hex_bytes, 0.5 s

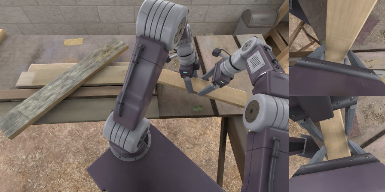R 278 598 419, -32 94 13, 37 0 93, 88. L 233 601 436, 38 92 -14, 36 0 93, 88. Camera 709, 0 86 52, 100 0 0

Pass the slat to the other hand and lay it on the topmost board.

7FD7FE8078047F57FC009803807806800800800587
